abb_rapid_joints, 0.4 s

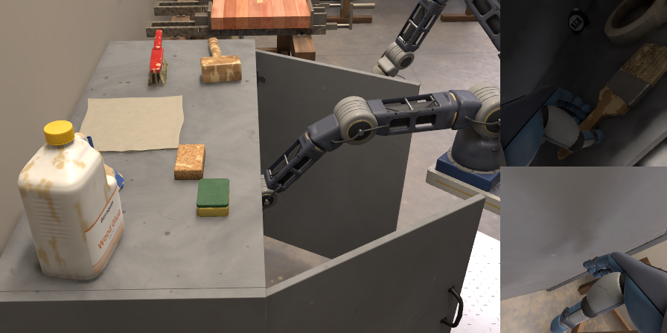R joints 2 40 11 119 -67 -24 25, 675 22 702, 6 7 -100, 62 78 10, 81, tips 13 -10 103, 18 89 104, 3 90 105, -11 90 102. L joints 52 84 5 55 3 4 -11, 675 655 499, 0 0 -100, -71 -70 0, 30, tips 12 -17 104, 18 -61 105, 4 -59 105, -10 -56 102. Torso joints 368. Camera -310 1546 1650, 59 -59 -56, -71 -70 -1
T_ROB_R: MoveAbsJ [1.6,39.9,11.1,118.9,-67.1,-24.2,24.8], vmax, fine, tool0;
T_ROB_R: g_MoveTo 80.6;
T_ROB_R: Set_thumb [12.5,-10.4,103.3];
T_ROB_R: Set_index [17.7,89.0,104.3];
T_ROB_R: Set_middle [3.3,89.6,105.3];
T_ROB_R: Set_ring [-10.5,89.9,102.2];
T_ROB_L: MoveAbsJ [51.8,84.4,5.1,55.1,3.0,3.8,-11.2], vmax, fine, tool0;
T_ROB_L: g_MoveTo 30.0;
T_ROB_L: Set_thumb [11.9,-17.1,104.5];
T_ROB_L: Set_index [17.7,-60.7,105.5];
T_ROB_L: Set_middle [3.5,-58.7,104.9];
T_ROB_L: Set_ring [-10.5,-56.3,102.0];
Set_torso [368.0];

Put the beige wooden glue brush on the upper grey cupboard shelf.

T_ROB_L: MoveAbsJ [51.9,85.7,5.3,54.0,2.8,3.7,-11.3], vmax, fine, tool0;
T_ROB_L: g_MoveTo 15.3;
T_ROB_L: Set_thumb [13.1,-51.6,91.3];
T_ROB_L: Set_index [17.1,-40.0,99.3];
T_ROB_L: Set_middle [3.5,-48.8,102.0];
T_ROB_L: Set_ring [-10.0,-50.2,100.2];
